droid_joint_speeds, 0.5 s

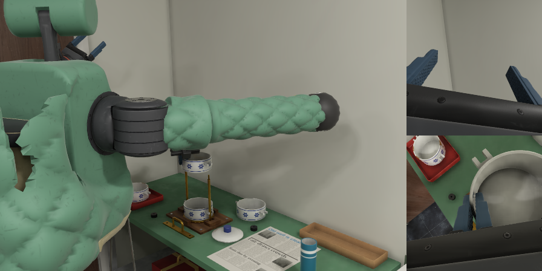R joints 87 39 -103 124 -133 54 58, 687 9 257, 45 40 -80, 65 -76 -1, 7. L joints 25 30 16 134 57 -30 156, 655 376 732, 71 -36 60, -20 -93 -32, 110. Torso joints 837. Camera -752 -838 819, 85 45 -27, 45 -89 -3

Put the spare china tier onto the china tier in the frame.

[-0.13, -0.03, -0.05, -0.07, -0.18, -0.03, 0.03, 1.00, 0.00, 0.00, 0.00, 0.00, 0.00, 0.00, 0.00, 0.00, 0.002]
